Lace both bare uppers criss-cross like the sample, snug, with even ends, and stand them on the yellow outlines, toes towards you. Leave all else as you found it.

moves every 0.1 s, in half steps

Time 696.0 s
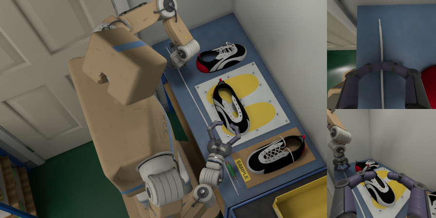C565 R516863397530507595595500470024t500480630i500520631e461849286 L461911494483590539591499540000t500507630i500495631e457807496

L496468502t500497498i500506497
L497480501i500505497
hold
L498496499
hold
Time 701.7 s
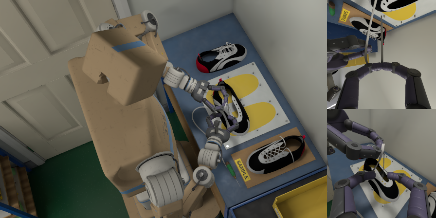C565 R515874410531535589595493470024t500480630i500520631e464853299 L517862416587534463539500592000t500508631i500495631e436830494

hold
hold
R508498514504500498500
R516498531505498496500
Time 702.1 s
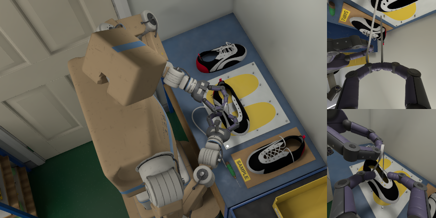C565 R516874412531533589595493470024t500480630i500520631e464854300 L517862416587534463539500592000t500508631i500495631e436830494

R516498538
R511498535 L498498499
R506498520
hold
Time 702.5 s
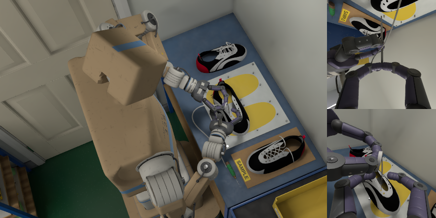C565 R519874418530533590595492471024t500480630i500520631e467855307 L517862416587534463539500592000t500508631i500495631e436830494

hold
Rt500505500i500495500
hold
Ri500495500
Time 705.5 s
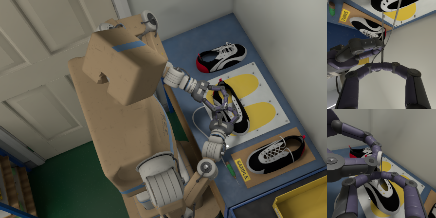C565 R518874418530533590595492471000t500492631i500505632e467855307 L517862416587534463539500592000t500508630i500495631e436830494

Lt500513500i500485500
hold
hold
Lt500502500i500497500
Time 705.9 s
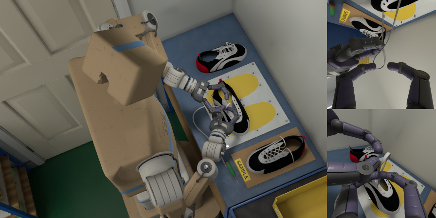C565 R518874418530533590595492471000t500492631i500505632e467855307 L517862416587534463539500592024t500521630i500480631e436830494

hold
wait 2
L496496500
L489490503
L480484509
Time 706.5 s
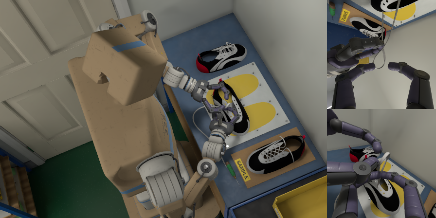C565 R519874418530533590595492471000t500492631i500505632e467855307 L516861417587534463539500592026t500522630i500479631e435830495

L470478514
L472480511
L484486504
L496494500
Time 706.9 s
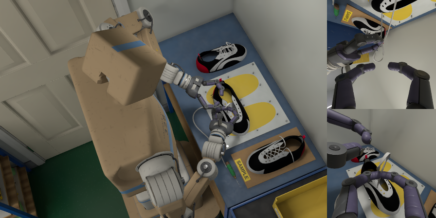C565 R518874418530533590595492471000t500492631i500505632e467855307 L512858419587534463539500592026t500522630i500479631e431828497

hold
hold
hold
Lt500502502i500498502
Lt500512511i500487511
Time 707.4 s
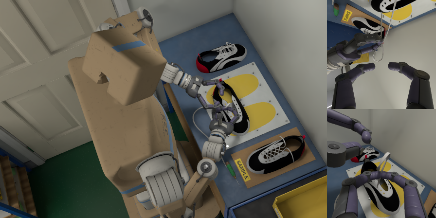C565 R518874418530533590595492471000t500492631i500505632e467855307 L512858419587534463539500592029t500523631i500478632e431828498

Lt500531517i500468517
Lt500542514i500459514
Lt500535506i500464506
Lt500522499i500476499
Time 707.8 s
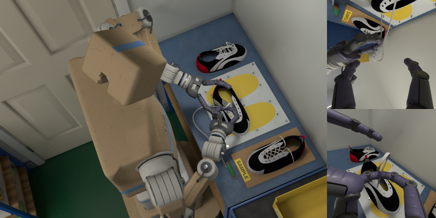C565 R518874418530533590595492471000t500492631i500505632e467855307 L512858419587534463539500592115t500567648i500435648e431828498

Lt500511498i500487498
hold
hold
hold
Lt500488500i500512500
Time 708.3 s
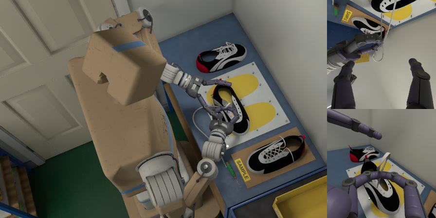C565 R518874418530533590595492471000t500492631i500505632e467855307 L512858419587534463539500592126t500575646i500426646e431828498

hold
Lt500489500i500511500
Lt500493499i500511499
Lt500494500i500511500
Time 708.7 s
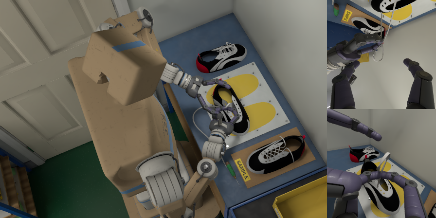C565 R518874418530533590595492471000t500492631i500505632e467855307 L512858419587534463539500592104t500561646i500440647e431828498

Lt500495500i500512500
Lt500494500i500512500
Lt500493500i500512500
Lt500492500i500512500
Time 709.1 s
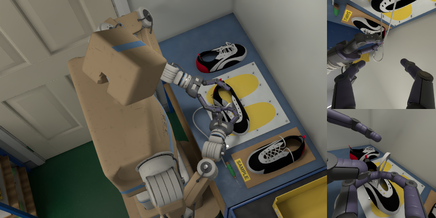C565 R518874418530533590595492471000t500492631i500505632e467855307 L512858419587534463539500592081t500553646i500455647e431828498

Lt500492500i500512500
Lt500492500i500512500
Lt500492500i500512500
Lt500492500i500512500
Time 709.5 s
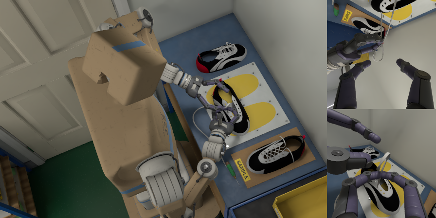C565 R518874418530533590595492471000t500492631i500505632e467855307 L512858419587534463539500592058t500543646i500469647e431828498

Lt500489500i500512500
Lt500488500i500512500
Lt500488500i500505500
Lt500488500i500505500
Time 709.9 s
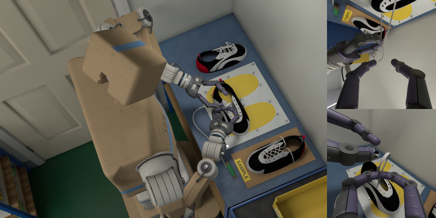C565 R518874418530533590595492471000t500492631i500505632e467855307 L512858419587534463539500592031t500529646i500481647e431828498

Lt500487500
Lt500498499i500506498
Lt500496500i500501500
Lt500497499i500504499
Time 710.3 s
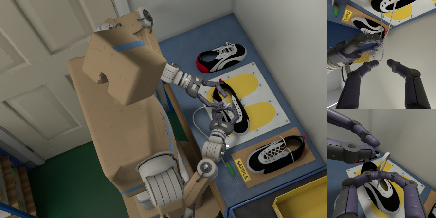C565 R518874418530533590595492471000t500492631i500505632e467855307 L512858419587534463539500592018t500520646i500485646e431828498

Lt500491498i500508497
Lt500499500i500501500
Lt500500501i500496501
Li500494502
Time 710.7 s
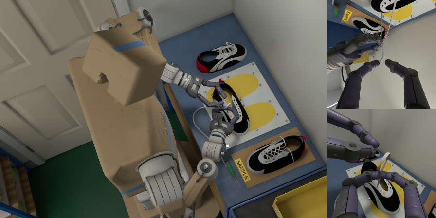C565 R518874418530533590595492471000t500492631i500505632e467855307 L512858419587534463539500592014t500517646i500486646e431828498

hold
hold
hold
L503502499501502503500
L508508502501504510500
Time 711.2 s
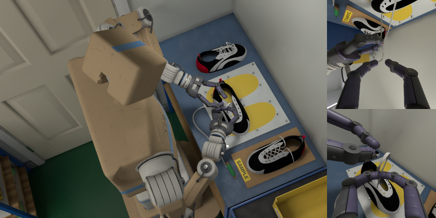C565 R518874418530533590595492471000t500492631i500505632e467855307 L512859419586535463540501592016t500517646i500484646e432828498

R499498497502502501500 L518520509500508519500
R500500496503502502500 L529532518501512529500
R507506488514508508500 L541544525502516539500
R518514478525518517500 L548552532504520547500
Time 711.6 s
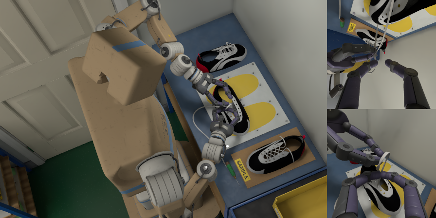C565 R520875417533528590594498466000t500492631i500505632e466855306 L519867423573552456547509588016t500516646i500484646e440816503

R525522466536526529500 L554558535504522551500
R531526460544530536500 L556560539504522554500
R531526460546532535500 L553560537504520554500
R529524464541530532500 L550556533505520553500
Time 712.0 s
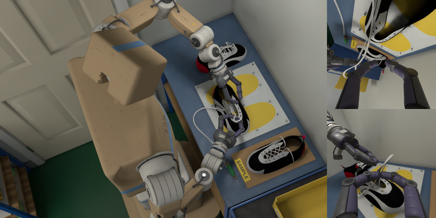C565 R526880410545513588584528453000t500492631i500505632e459854307 L529879430546573449553523582016t500516646i500484646e457804497

R519516472530522523500 L540544527504516543500
R510508483518512513500 L531532519504512533500
L519520511504508521500
R499500497502502501500 L509508505
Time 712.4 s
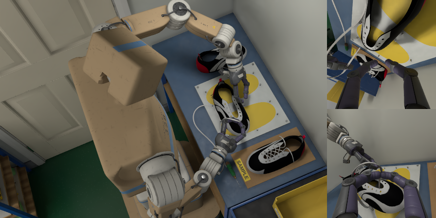C565 R529882406553505585575544450000t500492631i500505632e456854309 L536887434521583448554535577016t500516646i500484646e471802482

R498498499 L501502503
hold
L497498501500500500500
hold
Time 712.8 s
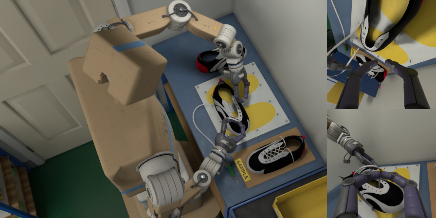C565 R529882406554505584574544450000t500492631i500505632e455854309 L536888434521583448554535577016t500516646i500484646e472802481

hold
hold
R499508506496500495500
R500516512494498491500
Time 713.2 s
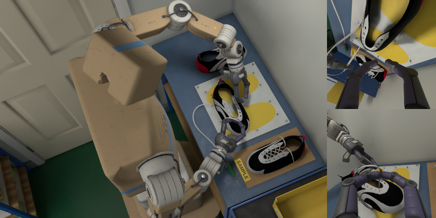C565 R529883406554505584575543450000t500492631i500505632e456854310 L536888434521583448554535577016t500516646i500484646e472802481

R499512509
hold
hold
hold
R498498499
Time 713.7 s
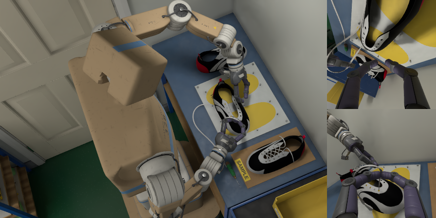C565 R529885408553505585576540450000t500492631i500505632e457855311 L536888434521583448554535577016t500516646i500484646e472802481

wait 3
R496500500
R496502500
R496502500
hold
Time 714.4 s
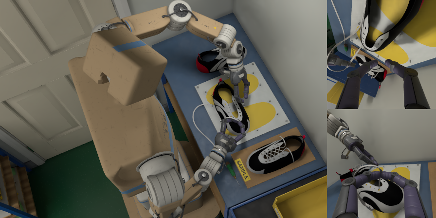C565 R529886408553505585576540450000t500492631i500505632e457855311 L536888434521583448554535577016t500516646i500484646e472802481

R497500501
R498502503
R499506506
R499508509
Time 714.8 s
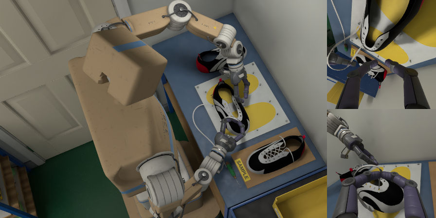C565 R529887409553505585576540450000t500492631i500505632e458855312 L536888434521583448554535577016t500516646i500484646e472802481

R498510508
R497510505
R496508502
hold
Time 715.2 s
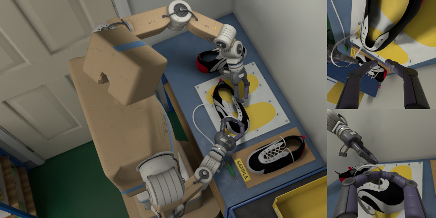C565 R528889410553505585576540450000t500492631i500505632e459855314 L536888434521583448554535577016t500516646i500484646e472802481

hold
hold
R497500498
R491504499
R490512501501504503500
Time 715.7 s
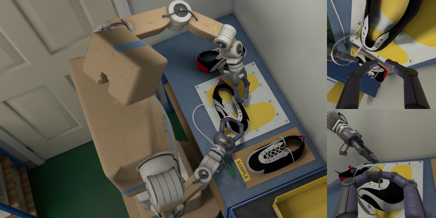C565 R528890410553506585576540449000t500492631i500505632e459855314 L536888434521583448554535577016t500516646i500484646e472802481

R492516505504506505500
R493520507504506505500
R494518510
R495518511
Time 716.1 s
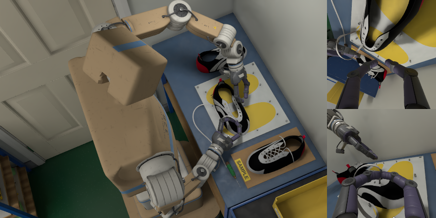C565 R527894412556505583573543448000t500492631i500505632e458855318 L536888434521583448554535577016t500516646i500484646e472802481

R495518509501502503500
R493520503505506508500
R489520498509512512500
R489518495509514515500
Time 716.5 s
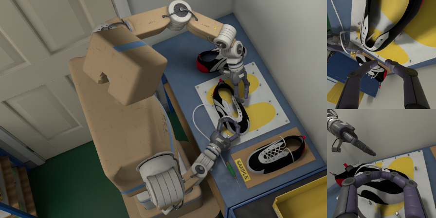C565 R526898413559505581569549446000t500492631i500505632e458854322 L536888434521583448554535577016t500516646i500484646e472802481

R490514494508514514500
R496506495505510508500
hold
hold
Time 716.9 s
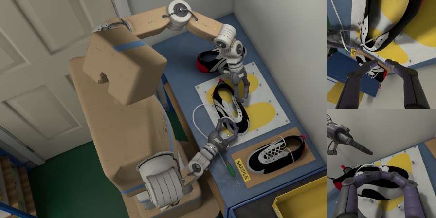C565 R525901412564506576562555444000t500492631i500505632e456854325 L536888435521583448554535577016t500516646i500484646e472802481

hold
hold
L491494492511522486500
L482492484523548470500
L473490479534568455500e503462514
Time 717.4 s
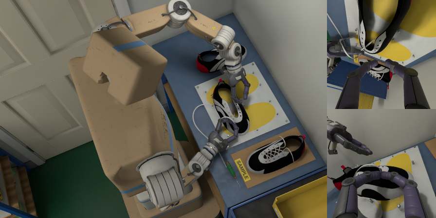C565 R525901412564506576562555444000t500492631i500505632e456854325 L534887433522585452573518566016t500516646i500484646e472800482

L469490474539578451500
L468492476541580452500
L470494477540578457500
R498498499 L471496478540576461500
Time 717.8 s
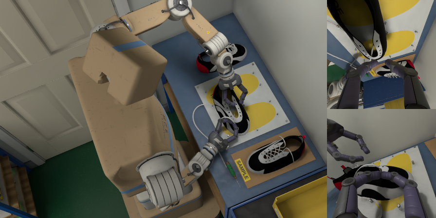C565 R525901412564506576562555444000t500492631i500505632e456854325 L528886429527589463596477515016t500516646i500484646e473791483

L472496476541576464500e512478484
Re504500498 L471498475544578466500e515484479
L469500474548584468500e516492474
L466504475551588470500e518494471
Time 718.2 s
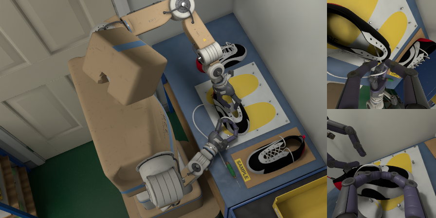C565 R525901412564506576562555444000t500492631i500505632e456854325 L523887425531591473583460461016t500516646i500484646e476788479

L469504474551588470500e520492463
L476504481540566477500e517492468
L487500487524540487500e510498480
L491500495510518495500e502506492
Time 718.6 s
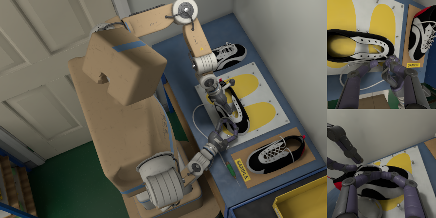C565 R525901412564506576562555444000t500492631i500505632e456854325 L518888421536592483545467417016t500516646i500484646e479787473

Le499504502
hold
hold
R502496497504486505500
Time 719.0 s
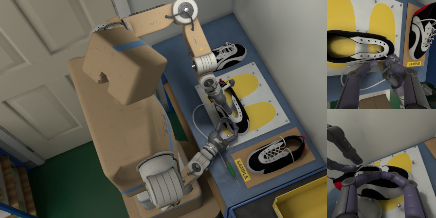C565 R525901412564506577562555444000t500492631i500505632e457854325 L518888421536592482544467417016t500516646i500484646e479787473

R506496494505476510500
R506496494505480508500
hold
hold
